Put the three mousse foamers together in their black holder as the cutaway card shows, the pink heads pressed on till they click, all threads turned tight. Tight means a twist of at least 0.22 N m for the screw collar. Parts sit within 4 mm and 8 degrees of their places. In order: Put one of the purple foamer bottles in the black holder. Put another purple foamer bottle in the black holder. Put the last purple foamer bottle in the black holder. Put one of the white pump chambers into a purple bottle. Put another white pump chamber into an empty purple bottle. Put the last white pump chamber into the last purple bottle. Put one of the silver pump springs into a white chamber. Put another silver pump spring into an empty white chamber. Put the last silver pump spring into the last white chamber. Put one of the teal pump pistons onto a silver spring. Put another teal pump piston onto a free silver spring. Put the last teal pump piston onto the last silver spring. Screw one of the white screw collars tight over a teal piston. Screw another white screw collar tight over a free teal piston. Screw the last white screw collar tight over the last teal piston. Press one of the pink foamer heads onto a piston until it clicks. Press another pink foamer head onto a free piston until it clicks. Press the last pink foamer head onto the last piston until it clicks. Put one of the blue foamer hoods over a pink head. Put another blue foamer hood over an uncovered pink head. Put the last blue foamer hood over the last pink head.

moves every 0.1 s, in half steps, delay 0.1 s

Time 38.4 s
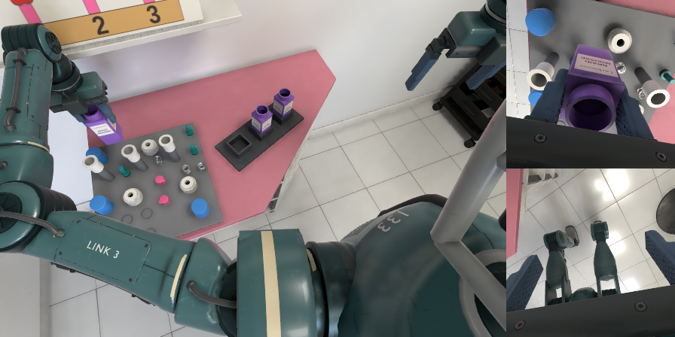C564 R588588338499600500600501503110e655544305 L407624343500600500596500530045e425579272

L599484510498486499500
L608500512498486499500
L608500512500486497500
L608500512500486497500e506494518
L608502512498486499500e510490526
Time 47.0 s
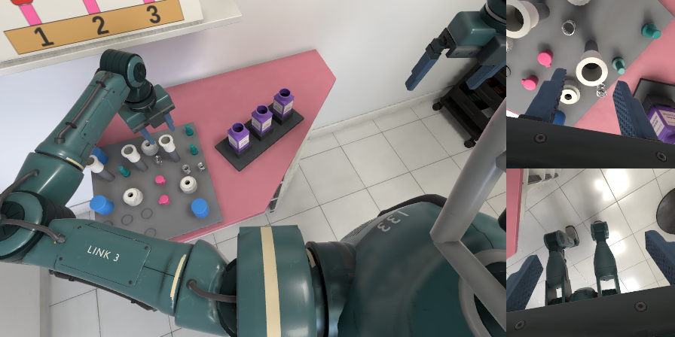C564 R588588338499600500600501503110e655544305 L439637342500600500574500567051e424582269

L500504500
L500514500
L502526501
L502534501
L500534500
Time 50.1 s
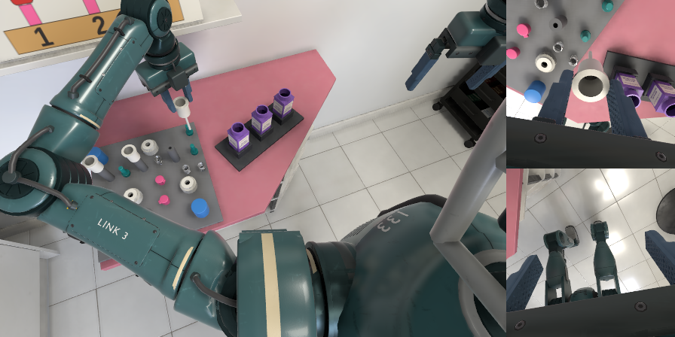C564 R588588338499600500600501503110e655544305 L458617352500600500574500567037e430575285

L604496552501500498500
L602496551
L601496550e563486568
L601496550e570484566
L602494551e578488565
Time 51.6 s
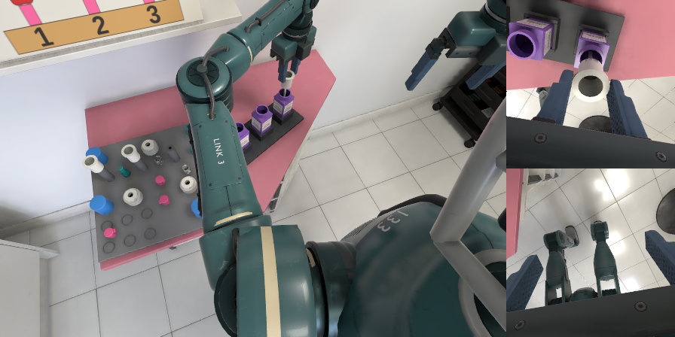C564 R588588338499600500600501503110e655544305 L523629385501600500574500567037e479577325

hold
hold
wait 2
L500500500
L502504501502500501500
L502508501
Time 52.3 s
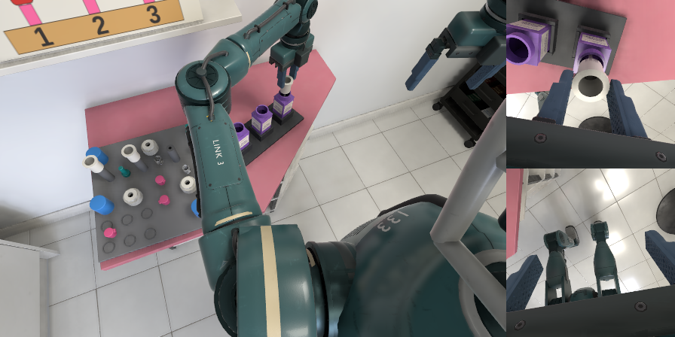C564 R588588338499600500600501503110e655544305 L522633385501600500574499567037e479578324

L502512501
L500512500
L500512500
L500510500
L500510500
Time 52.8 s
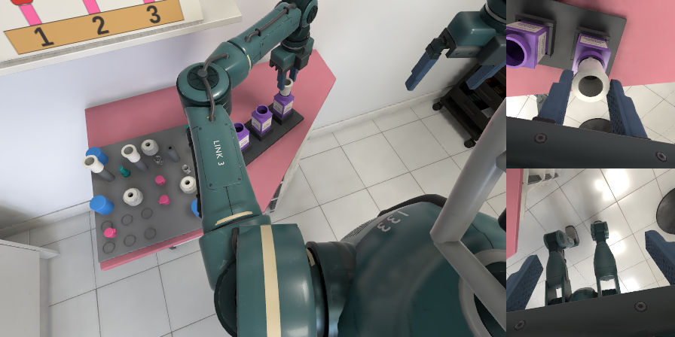C564 R588588338499600500600501503110e655544305 L523635385501600501574499567037e479580325

L500510500
L500510500
L500512500
L500512500
L500512500
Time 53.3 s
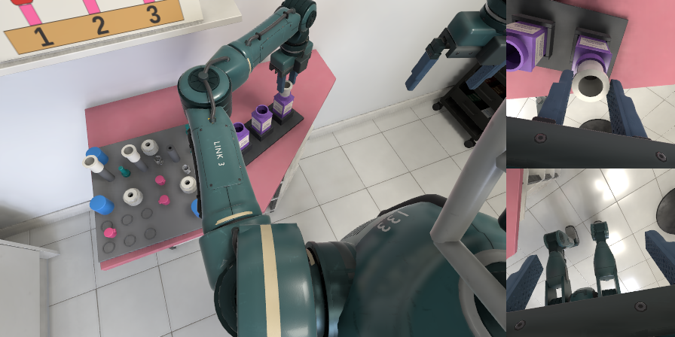C564 R588588338499600500600501503110e655544305 L523638385501600501574499567037e479581325

L499510502
L500510500
L500510500
L500510500
L500510500
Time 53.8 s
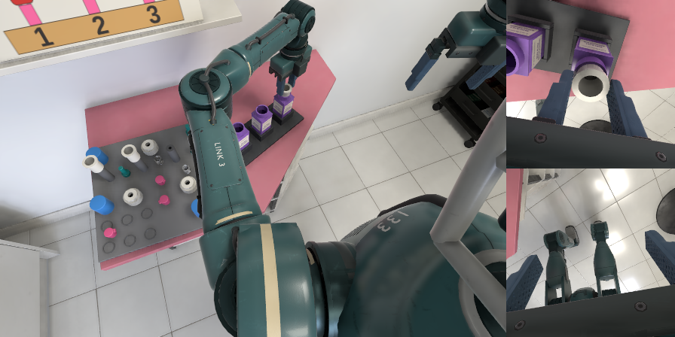C564 R588588338499600500600501503110e655544305 L523641385501600501574499567037e479582325

L500510500
L500512500
L500510500
L500506500
L500502500
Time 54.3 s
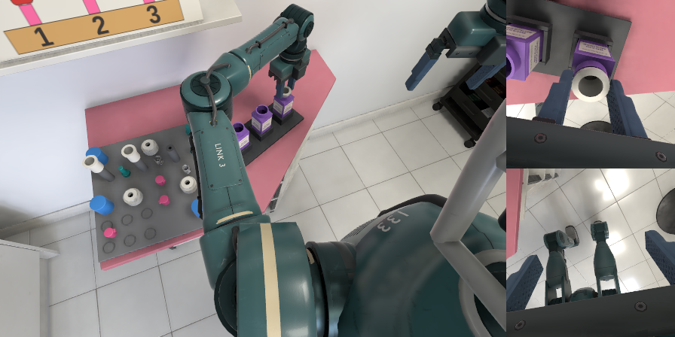C564 R588588338499600500600501503110e655544305 L523644385501600501574499567037e479584325

hold
hold
L500500500500500500511
hold
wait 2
L491488495
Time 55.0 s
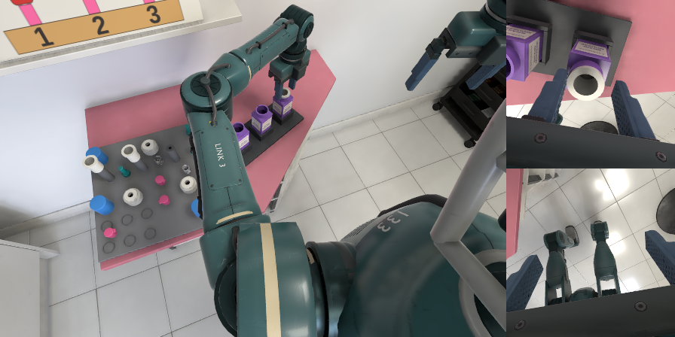C564 R588588338499600500600501503110e655544305 L523644385501600501574499567048e479584325

L474462487
L448452476500500500503
L422466463e420478469
L403486455e404484454
L396496450
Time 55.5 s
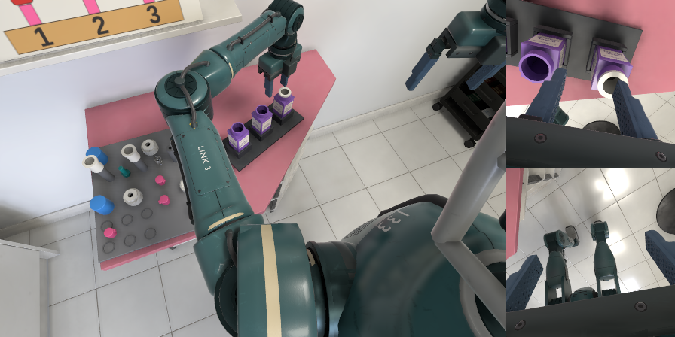C564 R588588338499600500600501503110e655544305 L513636380500600501574499567051e468580321

L396498450
L398496452
L396498450
L395500449497500500500
L396498450e440496431
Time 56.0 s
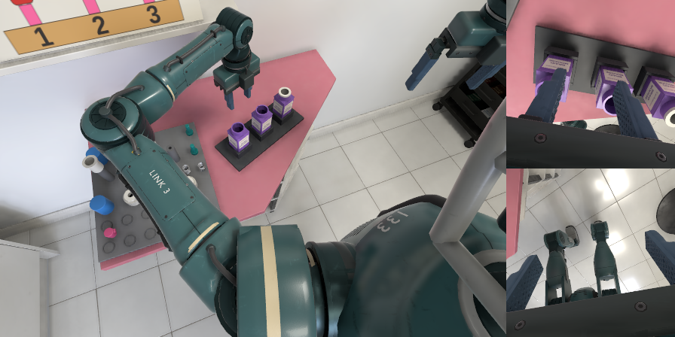C564 R588588338499600500600501503110e655544305 L486635367501600501574499567051e445580305

L395498452
L398496452
L396498450
L398498452
L396498450
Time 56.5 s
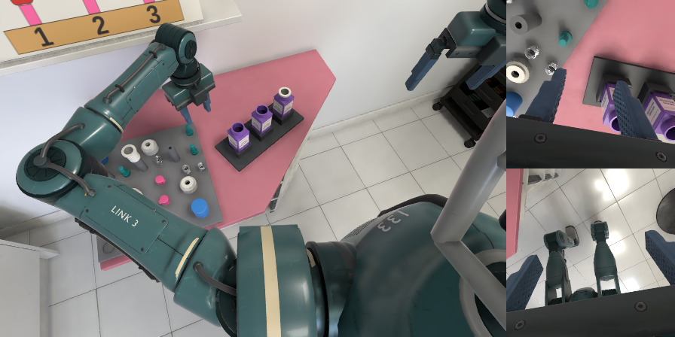C564 R588588338499600500600501503110e655544305 L456634353500600501574499567051e428581282

L396496450
L397496453
L397498453
L398500452
L405504455
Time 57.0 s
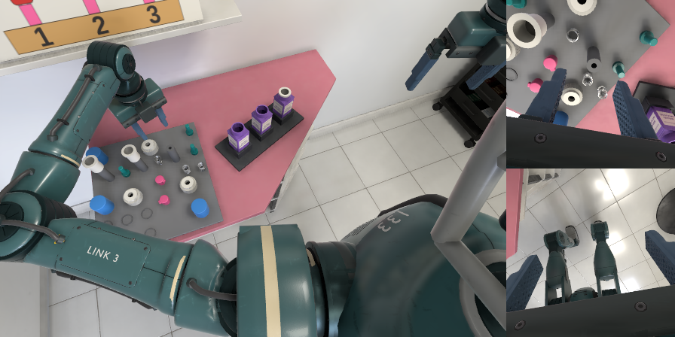C564 R588588338499600500600501503110e655544305 L432634342500600500574499567051e423582268

L422514463
L448520476
L476518488
L495510496
hold
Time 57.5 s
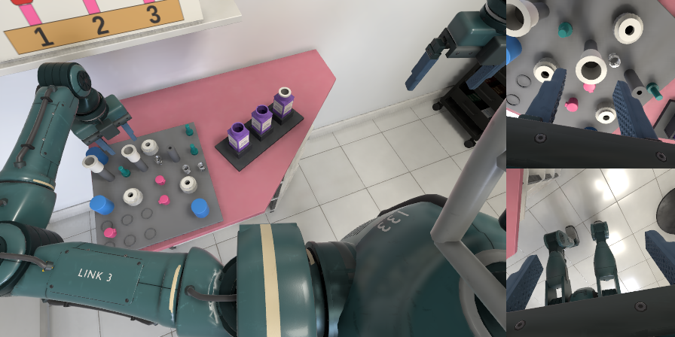C564 R588588338499600500600501503110e655544305 L415637333500600500574500567051e422583260

L502500501
hold
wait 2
L502514501
L500528503
L500536503
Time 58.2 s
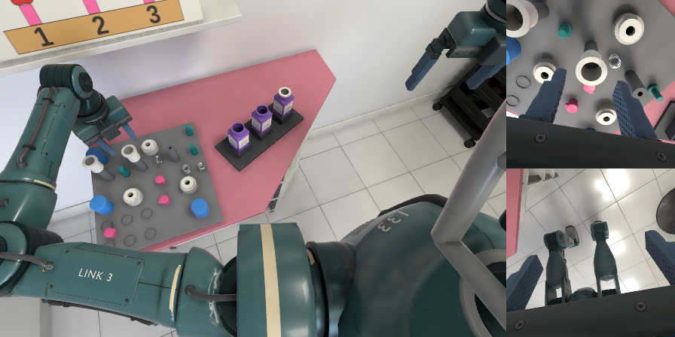C564 R588588338499600500600501503110e655544305 L415638333500600500574500567051e422583260

L499534502
L500526500
L500516500
L500506500
hold
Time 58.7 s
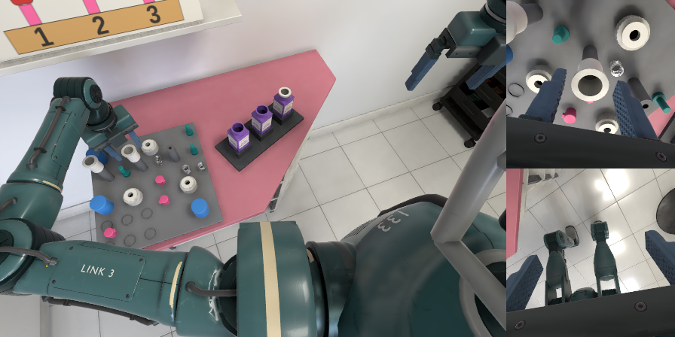C564 R588588338499600500600501503110e655544305 L415645334500600500574500567051e422584260

hold
L498500499500500500482
hold
L500500500
hold
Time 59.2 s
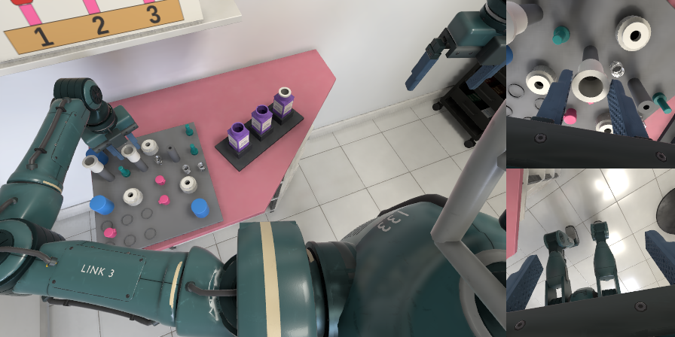C564 R588588338499600500600501503110e655544305 L415646334500600500574500567038e422584260

hold
hold
L500500500500500500493
L500500500500500500504
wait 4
L500476500
L500448500
L500418500
L503402500
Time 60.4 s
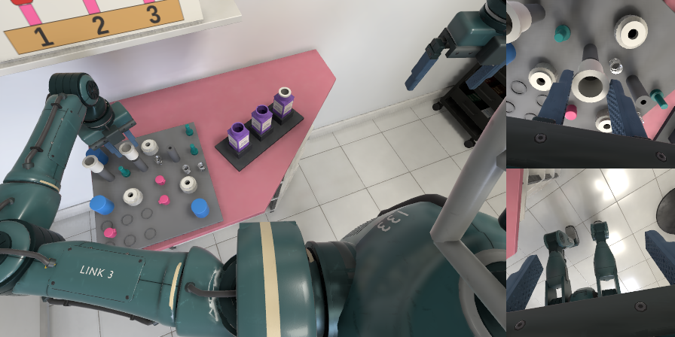C564 R588588338499600500600501503110e655544305 L415641334500600500574500567037e422584260

L510394503
L522398507e505480522
L549420519e508478532
L576446530e509480540
L594476536e511488544
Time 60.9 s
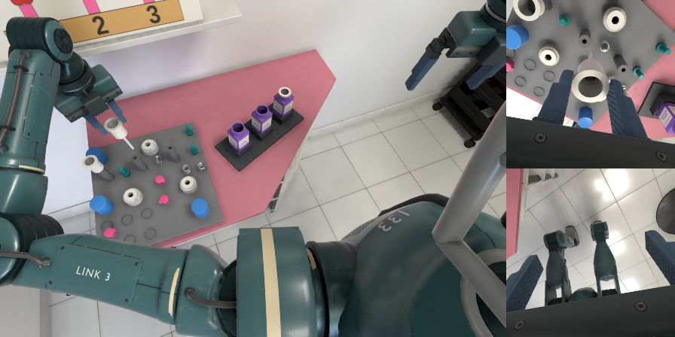C564 R588588338499600500600501503110e655544305 L422615336500600500574500567037e423579266

L601492540e512490546
L602502538e516490551
L604502540e521488557
L604502540e523486557
L604500540
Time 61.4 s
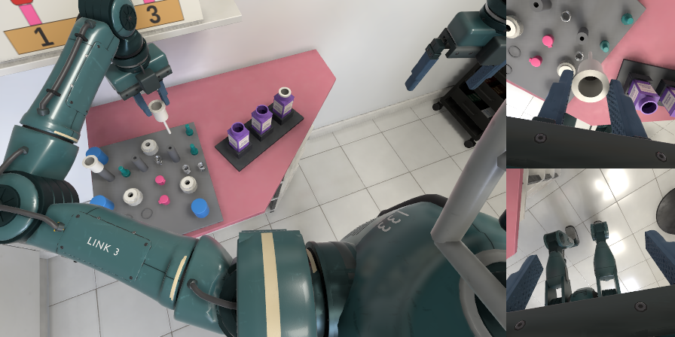C564 R588588338499600500600501503110e655544305 L446613346500600500574500567037e426576277

L604500540
L603502541
L601502540
L602502538
L604502540e554486564
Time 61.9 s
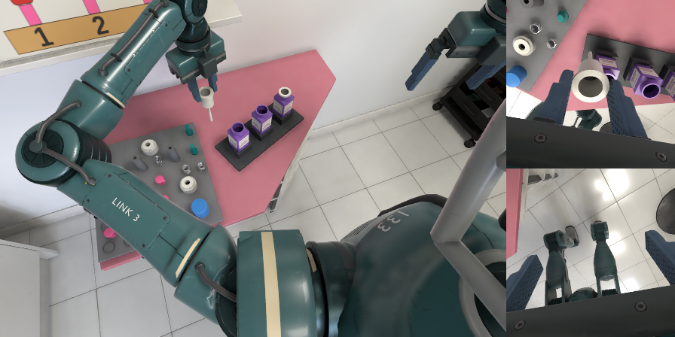C564 R588588338499600500600501503110e655544305 L472613356500600500574500567037e436574294

L604502540
L602502538
L597510536
L574540529
L546568519
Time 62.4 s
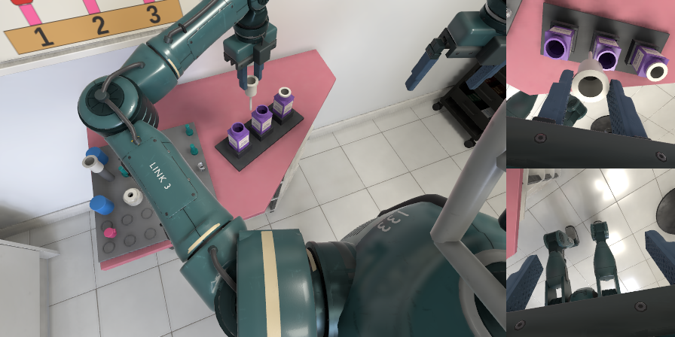C564 R588588338499600500600501503110e655544305 L501615367500600500574500567037e455573313

L519582508e507528508
L505574504
L498550499
L498524499
hold
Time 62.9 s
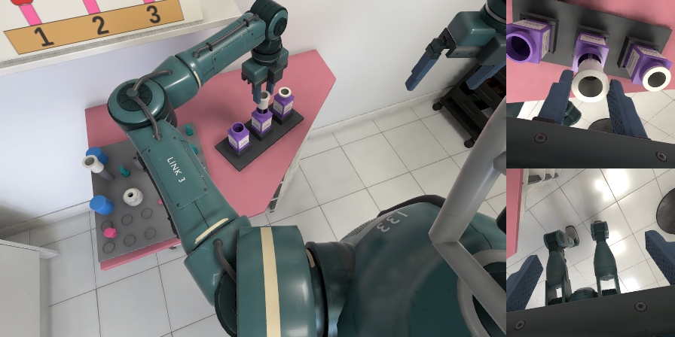C564 R588588338499600500600501503110e655544305 L505631369501600500574500567037e456578314

hold
hold
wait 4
L499502502
L499506502
L500510500499500502500
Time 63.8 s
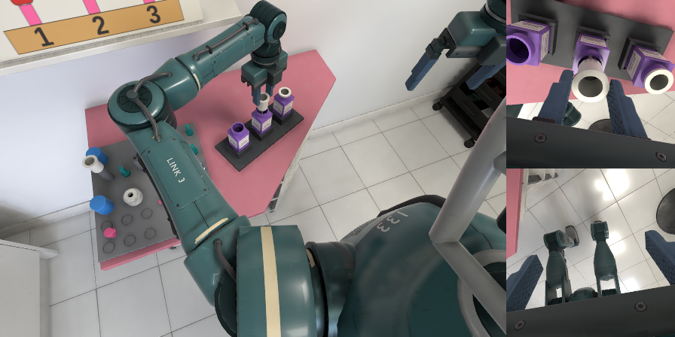C564 R588588338499600500600501503110e655544305 L505632369501600500574499567037e455579314

L500510500
L500510500
L500512500
L500512500
L500510500
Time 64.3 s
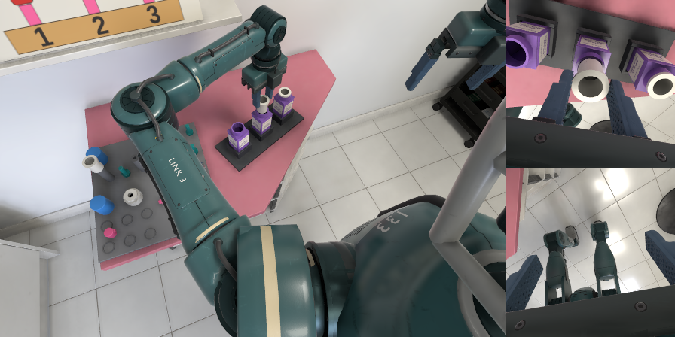C564 R588588338499600500600501503110e655544305 L505635369500600500574500567037e456580314

L500510500
L500512500
L500512500
L500510500
L500510500
